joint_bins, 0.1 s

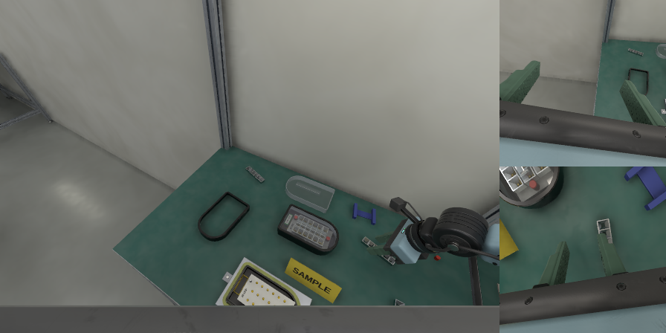R joints 62 79 -85 118 -115 43 2, 366 -353 75, 28 25 -93, 67 -74 1, 40. L joints 9 73 45 121 -88 79 -13, 402 447 496, 79 -29 -55, -48 -84 -24, 110. Torso joints 504. Base. Head 0 46. Camera 112 0 650, 70 0 -72, 0 -100 0

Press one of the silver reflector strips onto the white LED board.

127 129 128 121 136 124 117 92 128 128 128 128 128 128 128 255 128 128 128 128 128 128
